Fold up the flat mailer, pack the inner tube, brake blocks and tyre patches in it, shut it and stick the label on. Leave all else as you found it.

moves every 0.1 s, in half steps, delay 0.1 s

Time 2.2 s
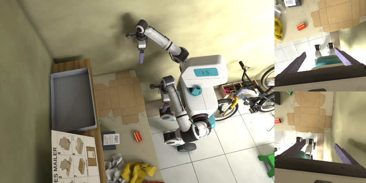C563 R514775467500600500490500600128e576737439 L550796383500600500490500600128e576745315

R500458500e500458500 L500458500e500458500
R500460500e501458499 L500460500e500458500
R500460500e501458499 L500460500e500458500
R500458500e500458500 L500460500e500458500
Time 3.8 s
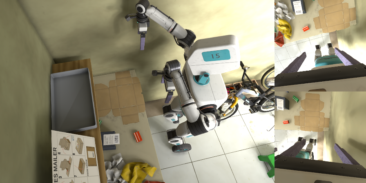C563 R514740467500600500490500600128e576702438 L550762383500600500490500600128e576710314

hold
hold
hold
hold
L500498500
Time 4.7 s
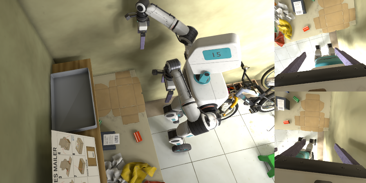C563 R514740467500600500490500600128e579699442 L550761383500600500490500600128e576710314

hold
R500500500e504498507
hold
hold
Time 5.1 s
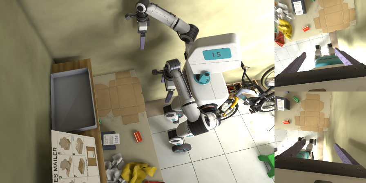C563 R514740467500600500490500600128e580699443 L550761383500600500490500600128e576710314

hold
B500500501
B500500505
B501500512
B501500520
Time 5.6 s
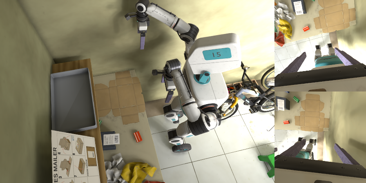C563 R513740466500600500489500599128e579699442 L551761383500600500489500599128e577710314

B501500528
R500500497 L500500497 B501500536
B502500542
B503500549
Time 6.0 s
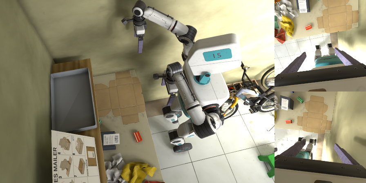C563 R507740455500600500480500598128e575699437 L552761376500600500480500598128e586710309

B503500555
B503500561
B503500565
B503500570
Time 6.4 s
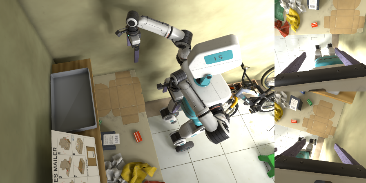C563 R499740434500600500463500593128e568699428 L557761363500600500463500593128e603710304

R499500499 B503501574
B503501577
L501500499 B504500580
B504500582
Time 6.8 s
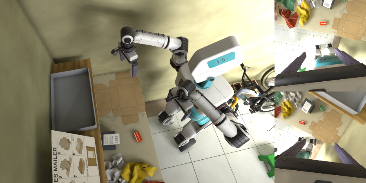C563 R494740404500600500443500582128e562699414 L567761349500600500443500582128e625710301

B504500583
B504500583
B504500582
B503501581
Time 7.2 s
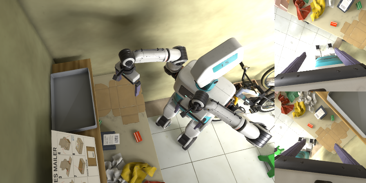C563 R496740371500600500424500565128e560699397 L581761336500600500424500565128e649710304

B503501579
B503500576
B504500573
B504500569
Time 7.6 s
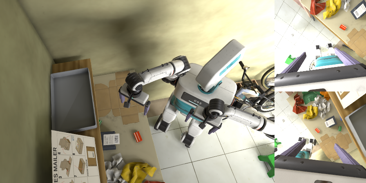C563 R506740341500600500411500545128e562699382 L597761327500600500411500545128e670710313

B503500565
B502500560
B502500554
B502500547
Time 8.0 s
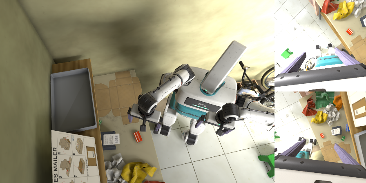C563 R519740319500600500404500527128e566699371 L610761323500600500404500527128e685710323

R499500501 B502500540
B502500533
B501500526
L497500500 B501500519
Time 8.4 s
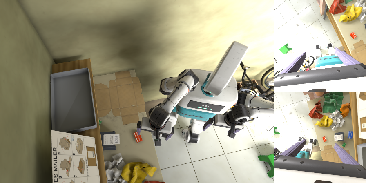C563 R529740308500600500401500516128e569699365 L619761322500600500401500516128e693710329

B501500511
R499500501 B502500504
B511500500
B526500499
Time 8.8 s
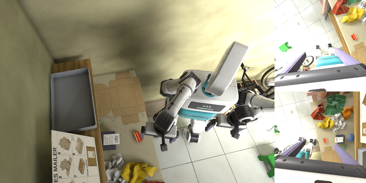C563 R531739305500600500401500513128e569699363 L621761321500600500401500513128e693710329

B541500500
B551500500
B555500500
B553500500
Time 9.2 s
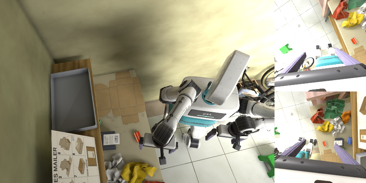C563 R529740286500600500401500513128e566699342 L618761303500600500401500513128e691710309

B546500500
B534500500
B518500500
B504500499
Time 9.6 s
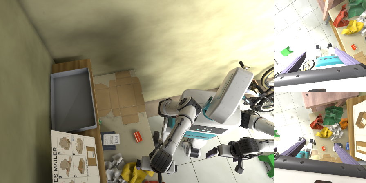C563 R526740267500600500401500513128e564699327 L616761284500600501401500513128e689710293

B498500493
B498500485
L499500499 B500500476
R497502497 B501500468
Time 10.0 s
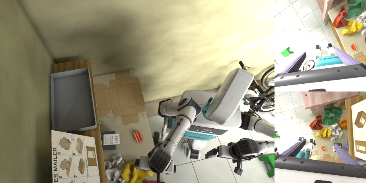C563 R523739271500600500401500516128e563699330 L614761285500600500401500516128e686710291

B501500460
L499500501 B500500453
R499500501 B500500447
B500500441
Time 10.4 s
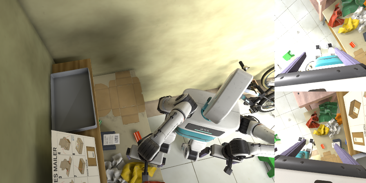C563 R512739283500600500404500529128e559699337 L604761285500600500404500529128e675710281

R499500501 B500501435
B500501430
B500500427
B500499423
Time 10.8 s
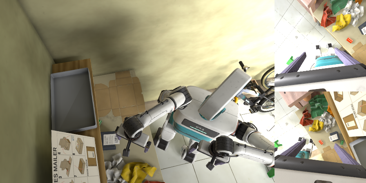C563 R499739305500600500412500548128e555698349 L589761289500600500412500548128e657710270

L499500501 B500500420
B500500419
B500500418
B500500418
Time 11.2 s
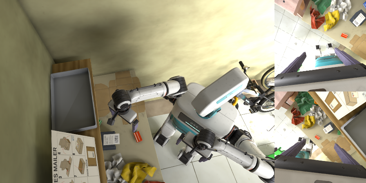C563 R489740335500600500426500567128e554698363 L572761297500600500426500568128e633710262

B500500418
B500500420
B500500423
B500500426
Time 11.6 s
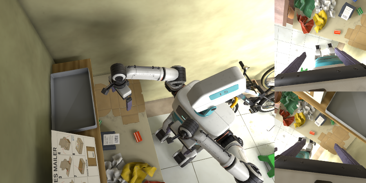C563 R486740366500600500445500584128e556698378 L557761309500600500445500584128e609710260

B500500430
B500500434
B500500440
B500500446
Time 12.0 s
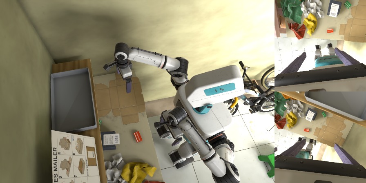C563 R490740393500600500464500593128e561698389 L548761322500600500464500593128e588710263

B500500452
B500500459
B500500467
R500500497 B500500475
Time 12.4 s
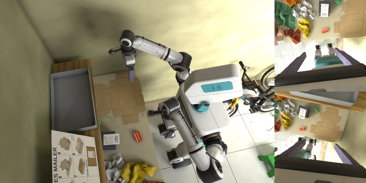C563 R496740410500600500477500597128e565698395 L543761331500600500477500597128e576710267

L500500497 B500500483
B500500491
R499500499
hold
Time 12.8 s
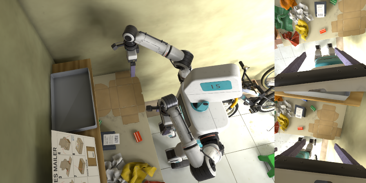C563 R498740414500600500481500598128e566699396 L542761334500600500481500598128e573710268

hold
hold
R494516508499508501460e496504490 L496512501500500500477
R486534518498520504460e490510477 L491526502500498500500
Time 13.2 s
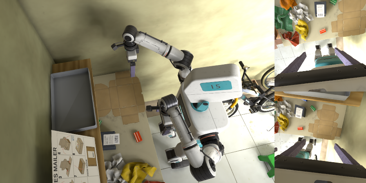C563 R498740414500600500482500598128e565699396 L542761334500600500481500598128e573710268

R476558533495534507460e483518467 L484546503500496503500
R467576544494544511460e479520471 L480560505500496503500
R464586549495550513460e482514486 L478566506500496503500
R465586551494552511460e484508501 L477566507500496503500
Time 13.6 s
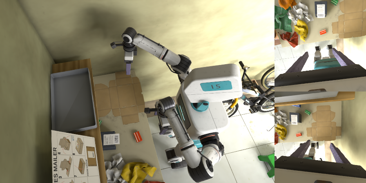C563 R492754422493600497509504599088e561702391 L538772335499600500479500598105e570713267

R465586551494552511460e477508505 L478566506500496503500
R464586552495550513460e466518496 L478566506500496503500
R464586549495550513460 L477568505500496503500
R464586549495552513475 L476568506498496504500
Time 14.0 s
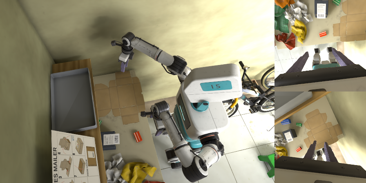C563 R484773433484599496546511588015e554706391 L533787336497600499476500597105e564717268

R464586552494552511500 L478566506498496504500
R465586554494550511500e455522513 L478566506500496503500e478514512
R466586552495550513500e458522516 L477566505500496503500
R465584551495550513500 L477566505500496503500
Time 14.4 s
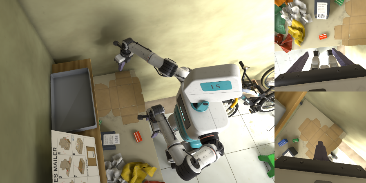C563 R476792444475597500575520563000e544711393 L528801338495600498473500596105e559720271

R465586551494550514500 L478568506500494503500
R464586552494550514500 L478568506500496503500
R465586554494550511500e451542526 L478566506500496503500
R466584552494552511500e452544530 L477566505498496504500
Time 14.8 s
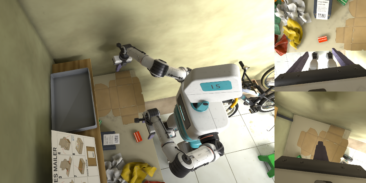C563 R468811456467594506591530530000e533720398 L523816339493600497470500595105e553726274

R466584552495552513500e453550529 L476566506498496504500
R466586552495550513500 L476566506500496503500
R467588547494544511500 L477566505500496503500e478526523
R468590542495538510500 L478566506500496503500
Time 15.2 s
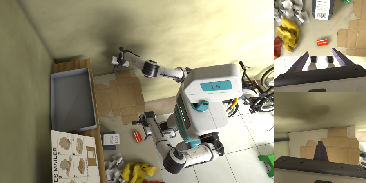C563 R461830468464592516592538492000e522733405 L518831340491600496466500594105e547732280

R472594531497526508500e460580518 L478566506500496503500
R476594519498514504500e464588508 L478564506500496503500
R483576508e476576500 L483550505500496503500
R490552504e487548504 L489532502500498503500
